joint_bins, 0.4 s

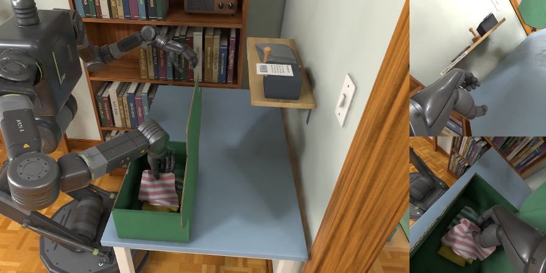R joints 63 61 -75 109 91 -65 -43, 385 -232 863, -1 -20 -98, 8 98 -20, 3, tips 16 40 123, 21 58 125, 4 58 125, -13 54 121, -28 56 110. L joints -3 41 20 116 69 -56 -23, 453 353 951, 43 -19 -88, -80 36 -47, 50, tips 15 -14 124, 21 -79 126, 4 -79 125, -13 -80 122, -28 -82 109. Torso joints 310. Base. Camera 526 -984 1623, 1 78 -62, 100 0 1

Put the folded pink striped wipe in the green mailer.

130 115 122 127 111 121 145 0 128 128 128 128 128 128 128 128 128 128 128 128 128 128 128 128 128 128 128 128 128 128 132 128 128 128 128 128 128 128 128 128 128 128 128 128 128 128 128 128 128 128
